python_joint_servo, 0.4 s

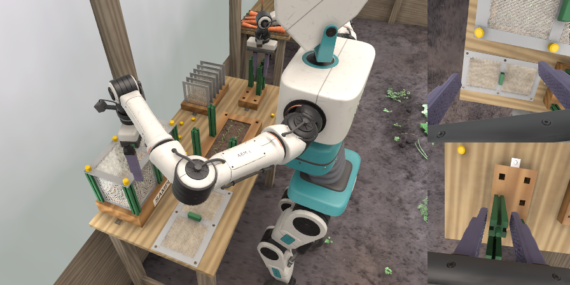R joints 110 76 -118 109 -88 81 -64, 403 -400 166, 0 0 -100, 100 9 0, 38. L joints 109 67 -93 94 -81 104 -127, 450 400 308, 0 0 -100, 42 -91 0, 128. Torso joints 381. Base. Camera -82 867 1025, 37 -61 -70, -87 -48 -4
right.servo_j([1.928, 1.323, -2.052, 1.896, -1.531, 1.419, -1.116])
right.gripper.move(0.038)
left.servo_j([1.904, 1.164, -1.623, 1.634, -1.420, 1.814, -2.224])
left.gripper.move(0.128)
torso.move(0.381)
base.move(0.000, 0.000, 0.000)

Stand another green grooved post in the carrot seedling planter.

right.gripper.move(0.000)
